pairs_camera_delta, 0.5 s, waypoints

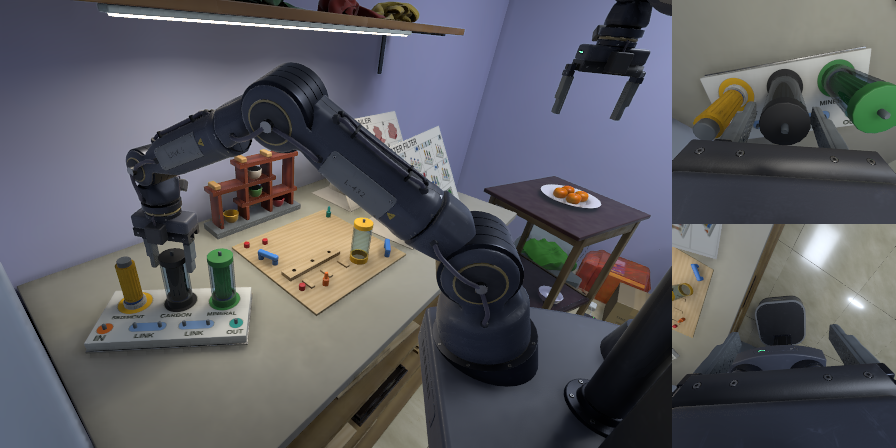R 529 -239 729, -8 86 50, 99 14 -7, 110. L -345 83 732, -9 86 51, 99 13 -6, 67. Base. Camera 603, 8 -86 -50

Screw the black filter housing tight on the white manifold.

R: rotation rx=+0.1 ry=+0.0 rz=+0.1 | L: position x=+0 y=+1 z=+0 rotation rx=+5.3 ry=-56.4 rz=-33.1
